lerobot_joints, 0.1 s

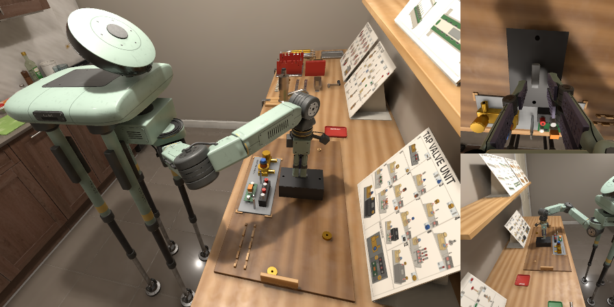R joints 53 113 -80 99 -65 96 46, 705 11 116, -1 0 -100, 8 -100 0, 32. Torso joints 609. Base. Camera 723 -694 727, -28 75 -60, 96 26 -12
{"j1.pos": 52.6, "j2.pos": 112.7, "j3.pos": -79.8, "j4.pos": 99.2, "j5.pos": -65.3, "j6.pos": 96.2, "j7.pos": 45.6, "grip.pos": 27, "t1.pos": 609.0, "forward.pos": 0.0, "left.pos": 0.0, "turn_left.pos": 0.0}

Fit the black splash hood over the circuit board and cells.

{"j1.pos": 51.9, "j2.pos": 112.7, "j3.pos": -81.2, "j4.pos": 98.8, "j5.pos": -66.3, "j6.pos": 94.4, "j7.pos": 49.8, "grip.pos": 27, "t1.pos": 608.9, "forward.pos": 0.0, "left.pos": -0.1, "turn_left.pos": 0.0}
